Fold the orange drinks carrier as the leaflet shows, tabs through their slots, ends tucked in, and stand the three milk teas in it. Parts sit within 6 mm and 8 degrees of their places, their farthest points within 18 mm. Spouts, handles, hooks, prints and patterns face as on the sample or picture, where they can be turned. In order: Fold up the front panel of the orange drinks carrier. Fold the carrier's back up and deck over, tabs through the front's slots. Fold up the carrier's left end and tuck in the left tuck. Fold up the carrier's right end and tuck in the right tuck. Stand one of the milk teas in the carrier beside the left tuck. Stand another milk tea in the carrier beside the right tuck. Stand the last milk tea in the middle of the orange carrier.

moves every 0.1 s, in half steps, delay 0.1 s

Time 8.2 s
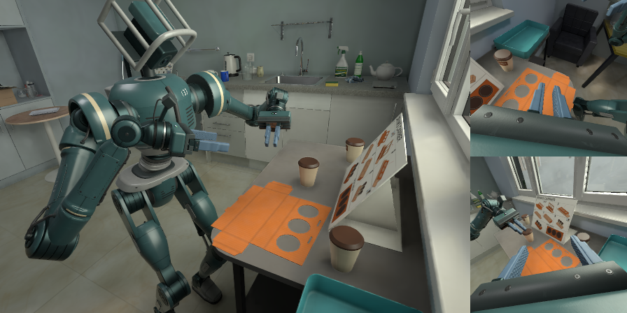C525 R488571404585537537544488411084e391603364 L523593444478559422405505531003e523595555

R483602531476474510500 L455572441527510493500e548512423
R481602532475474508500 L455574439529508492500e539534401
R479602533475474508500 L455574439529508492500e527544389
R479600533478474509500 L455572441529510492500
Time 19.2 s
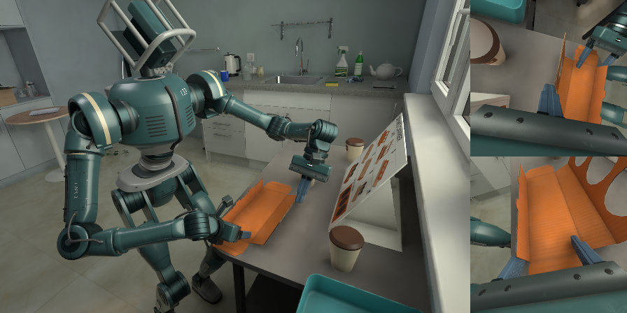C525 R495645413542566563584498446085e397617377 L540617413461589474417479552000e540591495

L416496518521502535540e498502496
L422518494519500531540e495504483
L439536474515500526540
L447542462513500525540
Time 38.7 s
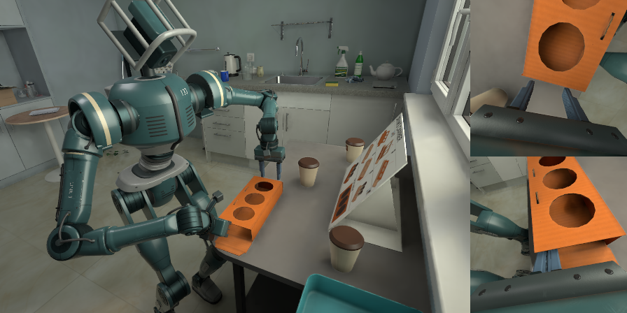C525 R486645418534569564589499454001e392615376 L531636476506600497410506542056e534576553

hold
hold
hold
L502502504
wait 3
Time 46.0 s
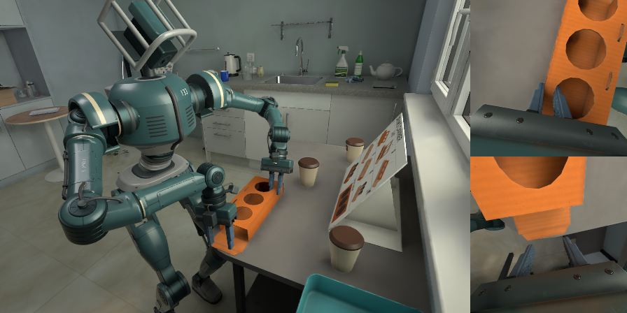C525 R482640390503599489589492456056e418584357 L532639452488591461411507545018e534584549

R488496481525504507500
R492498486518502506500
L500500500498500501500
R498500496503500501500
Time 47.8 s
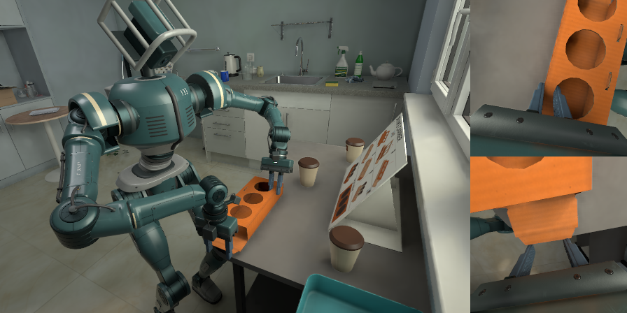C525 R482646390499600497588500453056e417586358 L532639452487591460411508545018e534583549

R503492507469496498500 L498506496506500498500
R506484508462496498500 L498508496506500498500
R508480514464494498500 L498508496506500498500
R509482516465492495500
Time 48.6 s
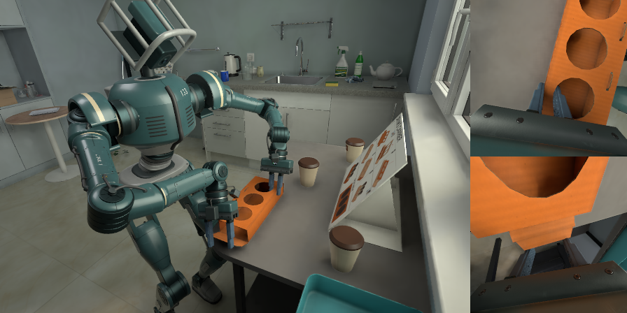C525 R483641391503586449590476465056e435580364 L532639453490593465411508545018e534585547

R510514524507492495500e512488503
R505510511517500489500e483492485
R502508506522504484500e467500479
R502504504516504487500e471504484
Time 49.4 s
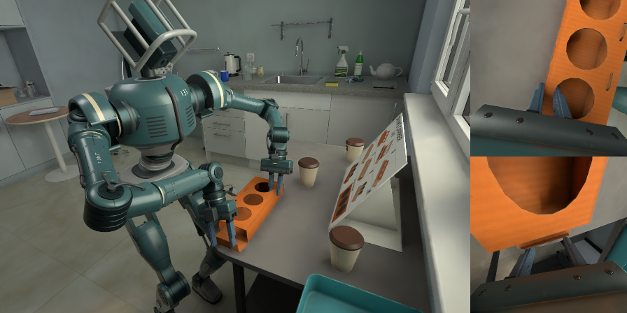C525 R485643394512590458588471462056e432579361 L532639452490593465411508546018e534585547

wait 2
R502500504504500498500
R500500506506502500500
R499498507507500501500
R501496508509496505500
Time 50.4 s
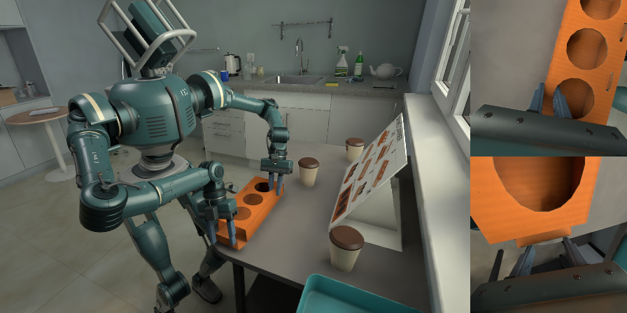C525 R485641396509594467590478462056e430577360 L532639452490593465412508546018e534585547

R511484515508498514500
R512484519508496514500
R512486519510496513500
R512490519511498511500
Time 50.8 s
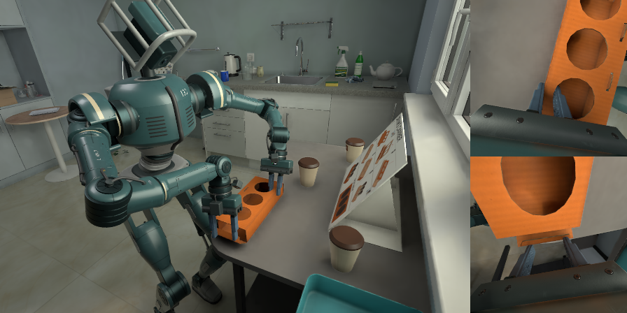C525 R487637399499596472593490464056e435576362 L532639452490593465412508546018e534585547

R510496518512498508500
R509498516512500503500
R507500512515502500500
R506502510517504495500
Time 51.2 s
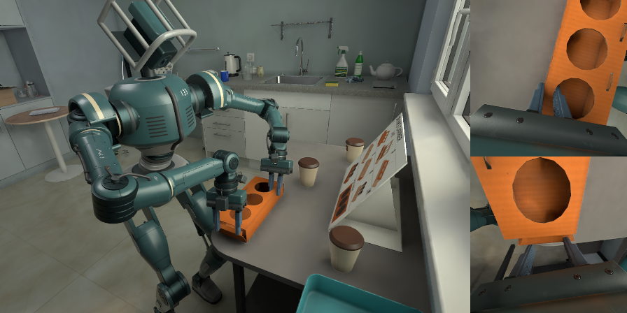C525 R489636402497598479593496464056e436576363 L532639452490593465412508546018e534585547

R504502509517512489500
R503500507516522482500
R502502506513524486500
R502502506510524494500
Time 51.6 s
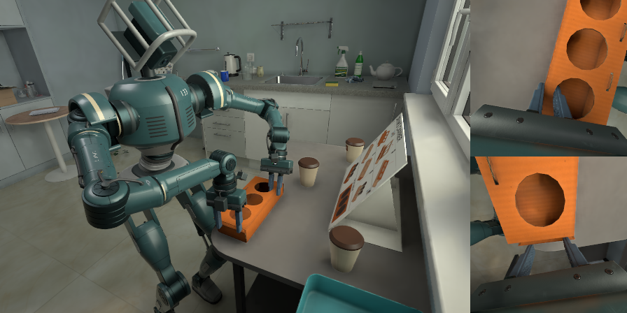C525 R489635403505599491589492455056e430578360 L532639452490593464412508546018e534585547

R504502509507522497500
R503502507506520498500
R502502506504512498500
hold
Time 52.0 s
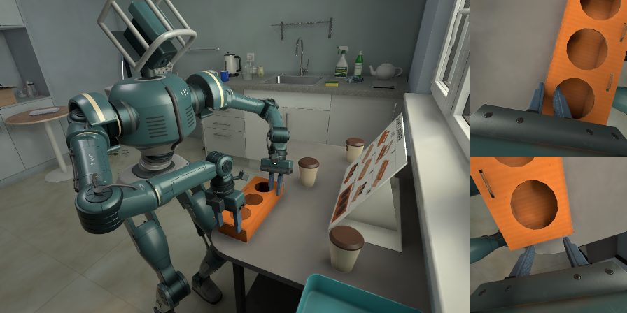C525 R489635404506600494581492442056e429579360 L532639452490593464412508546018e534585547

R503500501503498501500
R498498496505492502500
hold
R498498496
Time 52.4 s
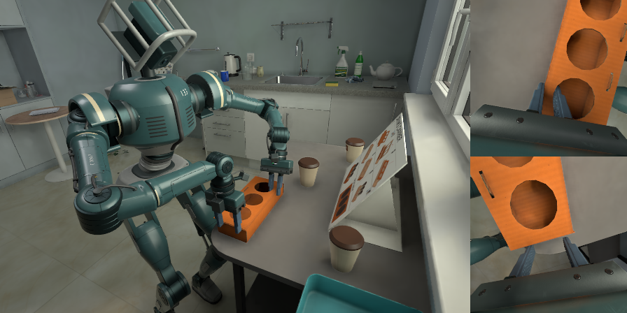C525 R489635404505600497583494445056e428579359 L532639452490593464411508546018e534585547

hold
hold
L500500500500500500500
hold
hold
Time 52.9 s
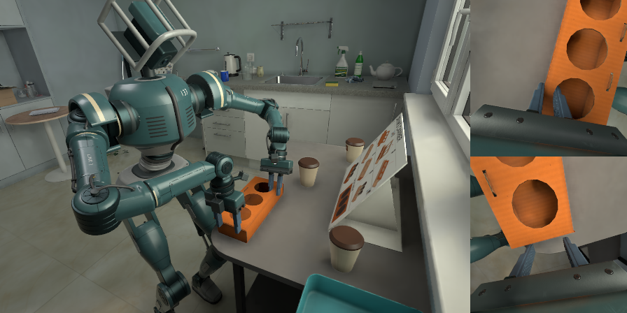C525 R489635404505600497583494445056e428579359 L532639452490593464411508546018e535585547

hold
R492482492501498502540 L500500500500500500520
R483460481502498506540
R473444466504498505540
R467442458508502503540
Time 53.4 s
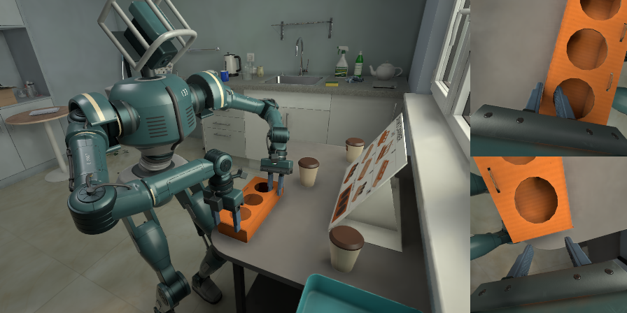C525 R486628400503600499584497446076e424575357 L532639452490593464411508546038e534585547

R460454452511512495534 L498492501
R459470450512522488500 L498480501501500502500
R456480447513526484500 L498460501
R452482442514528481500 L503442501501498502540
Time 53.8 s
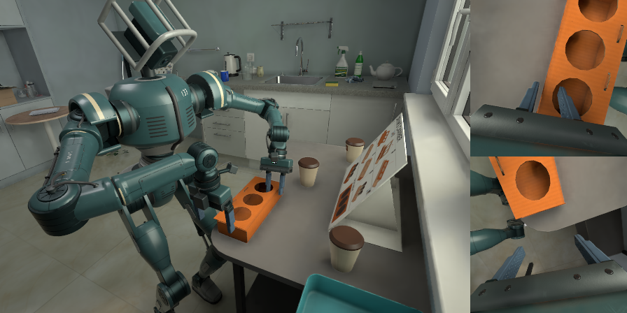C525 R478621391509599505578497437107e406573351 L531636452489593465411507546038e535584547

R449484441514528481500 L517434515498494501540
R448484439512528482500 L532438530499492503540
R450482438513528484500 L550454546499486503540
R450482438513528484500 L562470554498480505540
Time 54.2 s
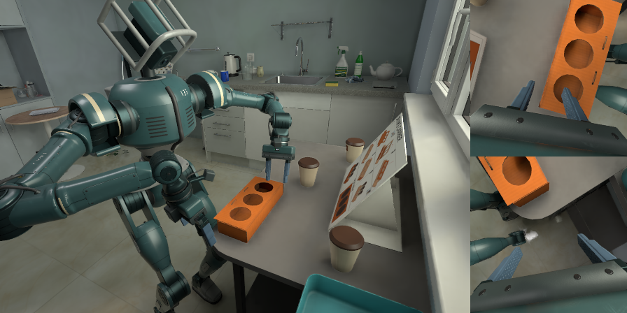C525 R468617379524596511563493423110e381570351 L536623456490593463409507542064e535575553

R448482437513528484500 L570478564498476505540
R448482437512528482500 L574480567498476505533
R449482437512528482500 L574482569500476504500
R449482437512528482500 L576482568499476503500
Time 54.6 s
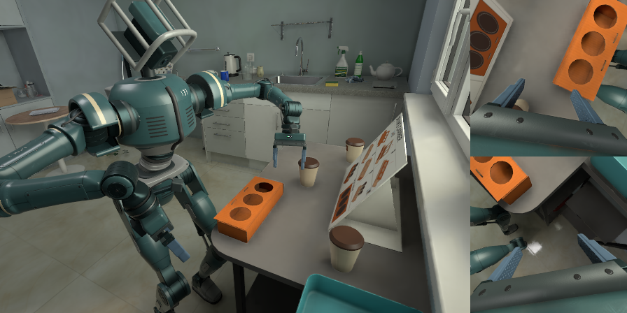C525 R456613365541590514543495410110e359564357 L552618471493592460403503524104e529559563

R449480437513528484500 L576482568497476503500
R449482441513526484500 L572482567498478505500
R459486450509522485500 L557486554500482504500
R471490462507516491500 L540490538499488503500
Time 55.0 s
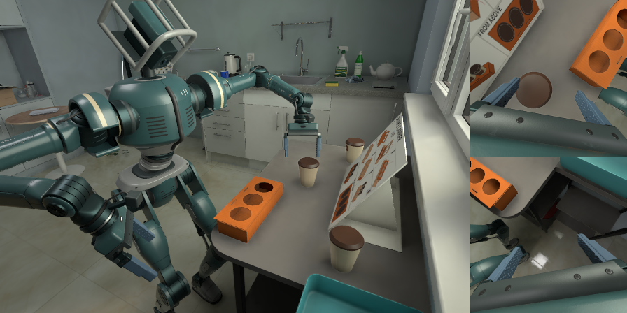C525 R446609353554583513525498403110e345557366 L567614485497591458400500508110e525549567

R484496478505508496500 L521496519500492500500
L510498509
hold
hold
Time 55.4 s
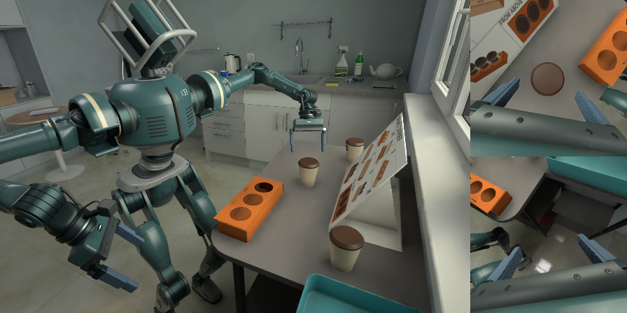C525 R444608350556582513521500402110e343556368 L570614488498591458400500505110e524547567

hold
hold
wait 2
L501516493498500501496
L500532485
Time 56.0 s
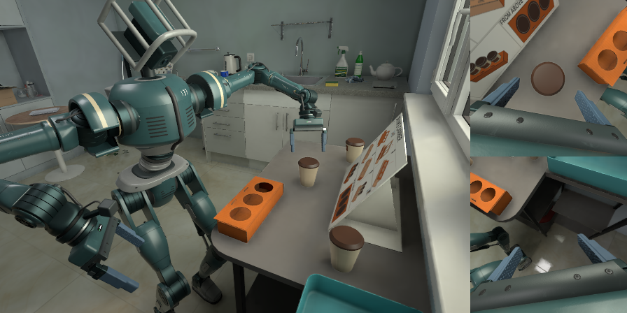C525 R444608351556582512522500402110e343556368 L570615487498591458400500505106e524548567

L501552478500500500496
L501560471
L499558472500500500496
L500548478
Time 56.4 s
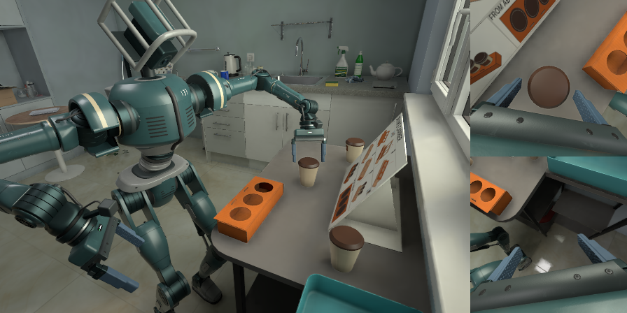C525 R444608351556582512522500402110e343556368 L570626482498590457400500505098e528557564

L500534485
L500524489
hold
hold
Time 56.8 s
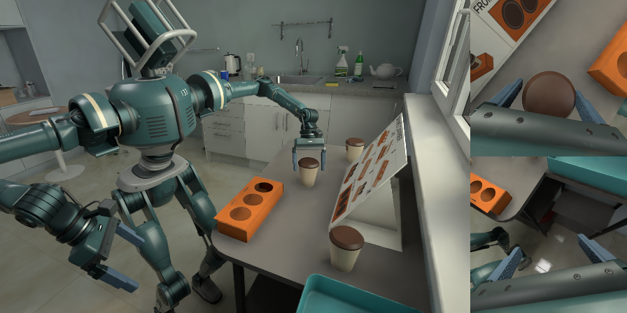C525 R444608351556582512522500402110e343556368 L570631479498590457400500505098e530562562

L500500500
L500500500500500500496
hold
L500500500500500500496
L500500500500500500496
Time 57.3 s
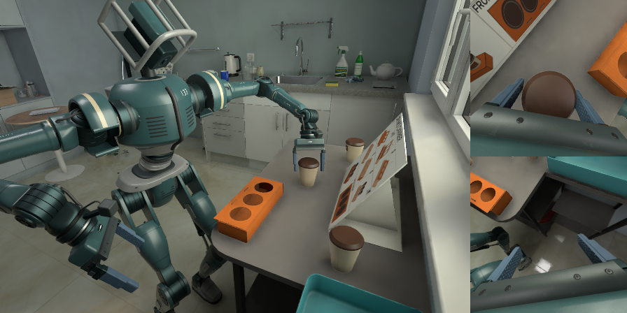C525 R444608351556582512522500402110e343556368 L570631479498590457400500505092e530562562

L500500500500500500496
L500500500500500500496
L500500500500500500496
L500500500500500500496
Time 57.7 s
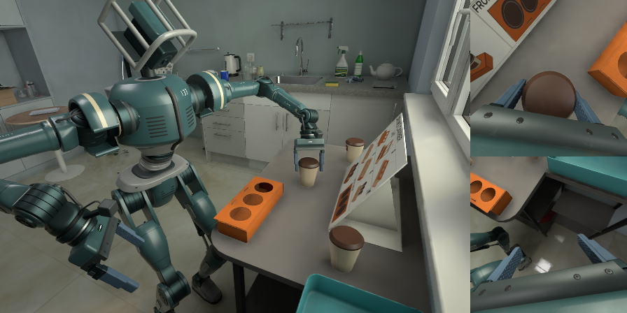C525 R444608351556582512522500402110e343556368 L570631479498591458400500505084e530562562

L500500500500500500496
L500500500500500500496
hold
L500500500500500500496
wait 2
L500484500
L500468500500498500500
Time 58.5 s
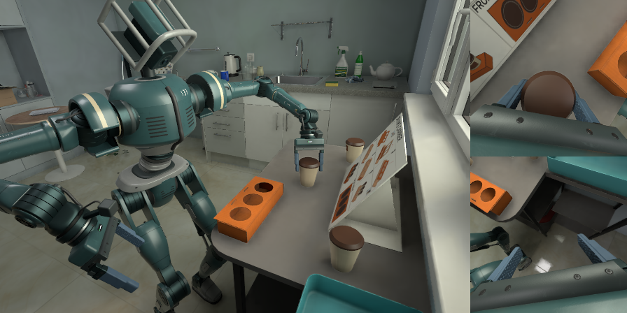C525 R444608351556582512522500402110e343556368 L570631479498591458400500505082e529562562

L499452498500490500500
L496446495500480500500
L496448495500470500500
L494456496502464499500
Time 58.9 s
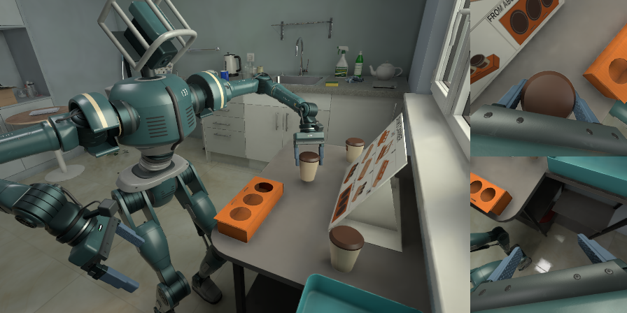C525 R444608351556582512522500402110e343556368 L569621479504591458400500491082e528556564

L491462495502462499500
L488466492500462500500
L483470490500460500500
L476476489500460500500
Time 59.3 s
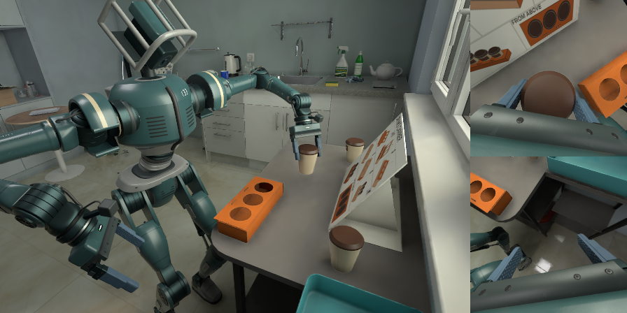C525 R444608351556582512522500402110e343556368 L567614477514591460405500468082e526552566

L470484486500462500500
L469490483500462500500
L466492482500462500500
L465492484500460500500
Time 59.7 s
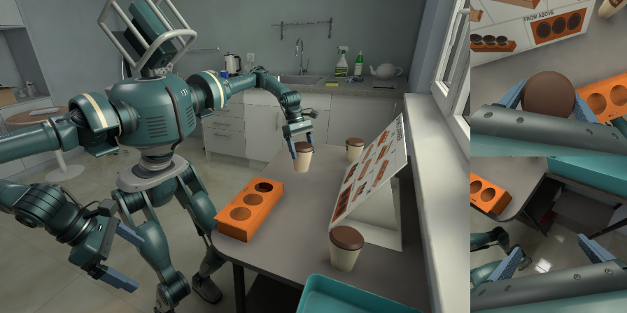C525 R444608351556582512522500402110e343556368 L560611474526591466420500440082e527554565

L465492484500460500500
L466494482500462500500
L466494482500462500500
L466494482500462500500e527566452
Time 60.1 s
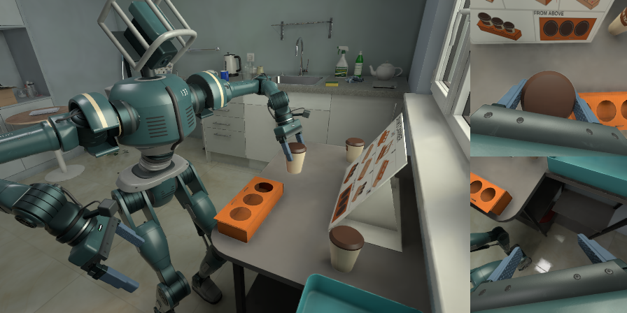C525 R444608351556582512522500402110e343556368 L554610471533590473437500423082e532565559

L466494482500460500500e529566440
L467496479500462500500e529566434
L465498480501462502500e525564426
L465500480501462502500e525548425
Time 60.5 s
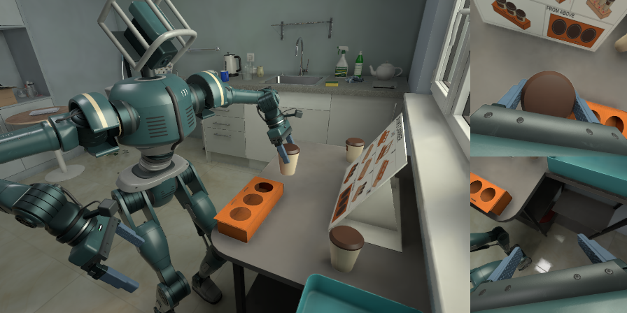C525 R444609351556582512522500402110e343556368 L547609467539590483461500408082e537579546

L464500482502462499500e526526424
L463500483502462499500e527510426
L461500484500460500500e529488429
L459500485500460500500e533458434
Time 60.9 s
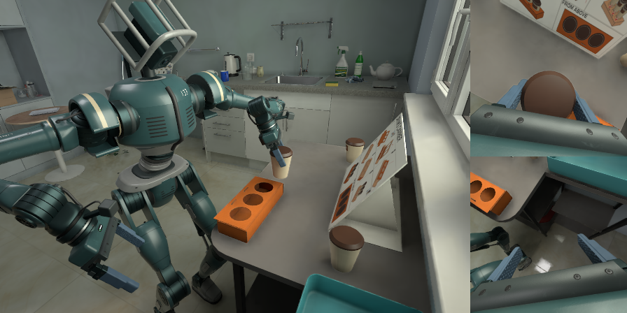C525 R444609351556582512522500402110e343556368 L538610462542591496491500400082e543581531

L458500487500462500500e531438435
L458500492500462500500e526438437
L461500495500460500500e521444441
L467500494500462500500e513456444
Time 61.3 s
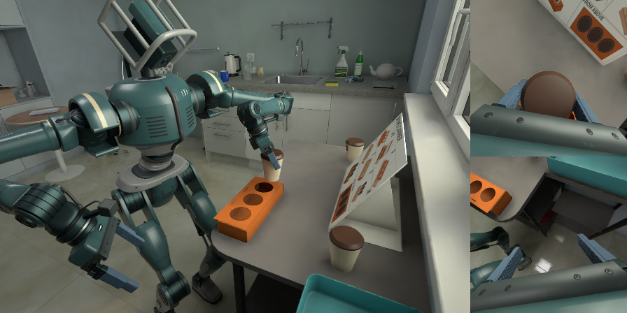C525 R444609351556582512522500402110e343556368 L531610460542591506515500401082e549569518

L474506496500470500500e506476456
L480510498500478500500e503490471
L487508501500488500500e500496485
L494504500500494500500e501490493
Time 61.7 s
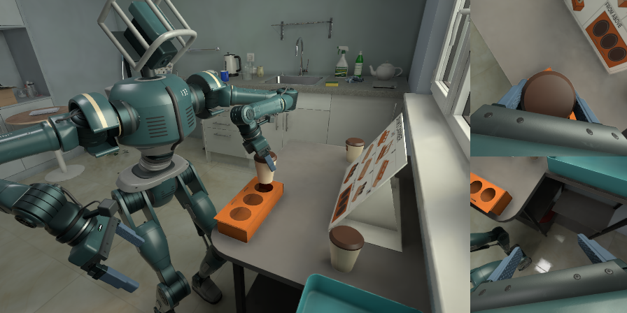C525 R444608351556582512522500402110e343555368 L526612460540590515535500406082e549566511

Le500488496
Le501488497
hold
hold
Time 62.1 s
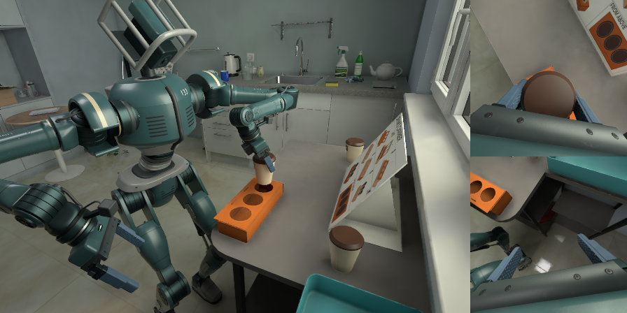C525 R444609351556582513522500402110e343556368 L525612460540590515536500407082e550564510

hold
hold
L497508499500496500500e500496496
L496518500500492500500e502494495
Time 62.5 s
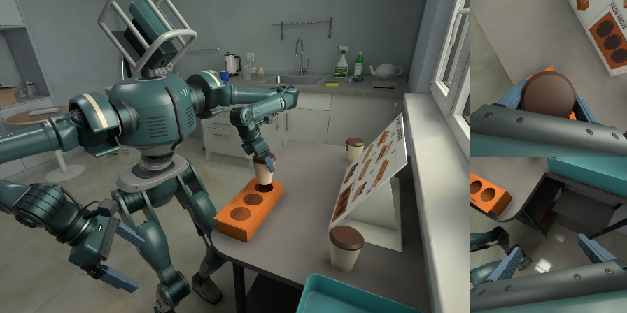C525 R444608351556582512522500402110e343555368 L525613460540591516537500407082e550564510

L496530500500490500500e500496489
L496538500500492500500e499496487
R500498500 L497542499e499494487
L500544500500498500500e500504494
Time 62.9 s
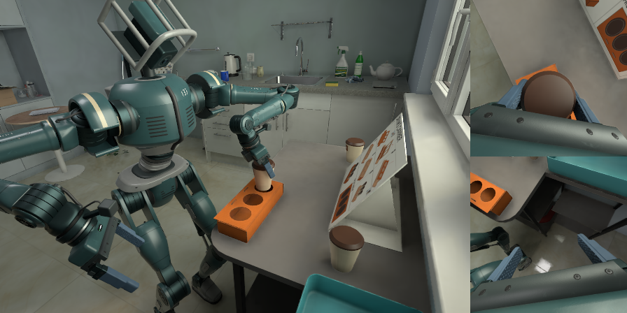C525 R444608351556582512522500402110e343555368 L524621460539590518542500409082e550563508

L500542500e498514496
L498540501e500518500
L498530501e499512498
L500522500
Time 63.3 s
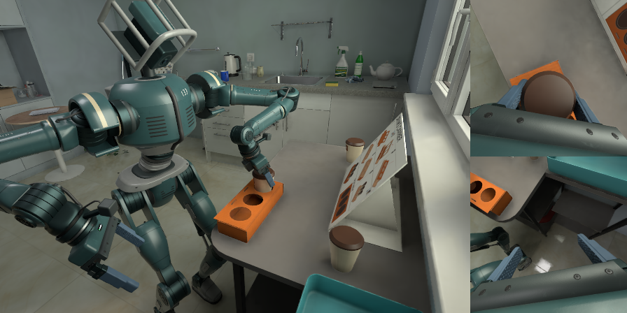C525 R444608351556582513522500402110e343556368 L524629460539590518542500409082e549566507

L499514498
L499510498
hold
hold
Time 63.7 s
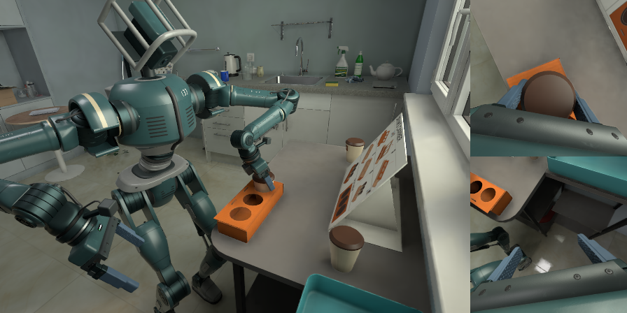C525 R444608351556582512522500402110e343556368 L525631459539590518542500409082e549567507

L500502500501500502520
hold
hold
hold
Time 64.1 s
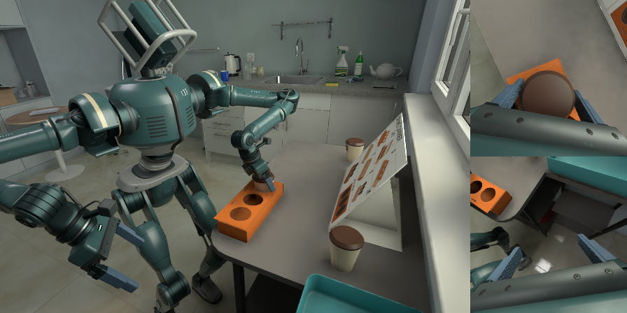C525 R444608351556582512522500402110e343556368 L524631459538591518542500409102e549567507

hold
hold
L496490500500500500508
L488472497
L481450486
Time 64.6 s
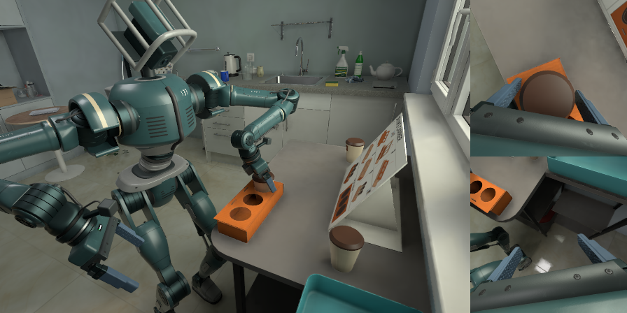C525 R444608351556582512522500402110e343556368 L524630459538591518542501409110e549566506

L478434479e503454466
L486438471499506498500e501436461
L502454464499518498500e495436467
L516474461500528500500e494452481
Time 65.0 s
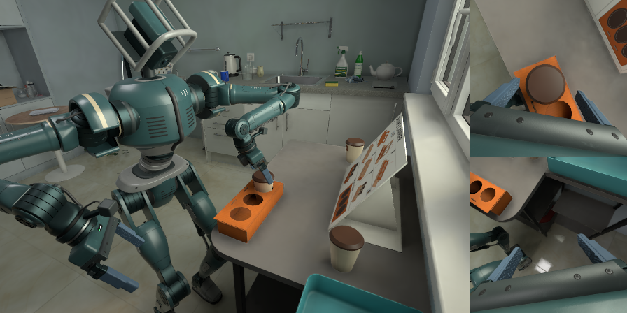C525 R444608351556582512522500402110e343555368 L520618455539590516539500408110e549555499

L525486457500534500500
L530494453499538498500
L536498450499538498500
L537500448499538498500
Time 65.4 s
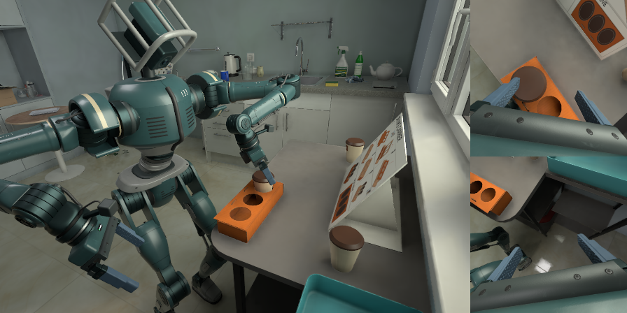C525 R444608351556582512522500402110e343556368 L526615445543590506515500401110e549551499

L538500447499540498500
L538500447499540498500
L538500447499540498500
L537500448498538496500
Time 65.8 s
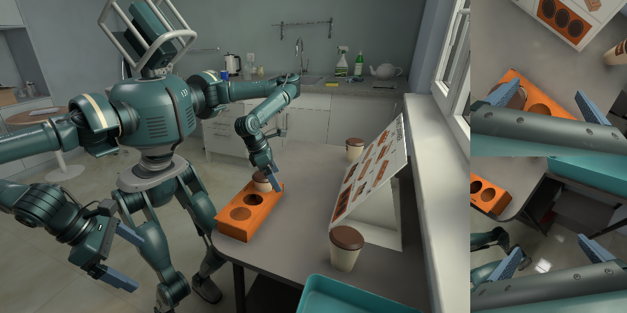C525 R444608351556582512522500402110e343556368 L534615434544589494487500401110e549551499

L537500448498538496500
L535500448497540499500
L537500448497540499500
L537500448497540499500
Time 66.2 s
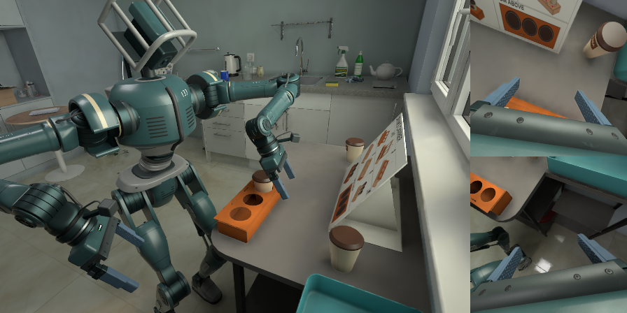C525 R444608351556582512522500402110e343556368 L541615423542589481460500409110e549551500

L534500447499540498500
L534500447497540499500
L534500447497538499500
L535500448497538499500
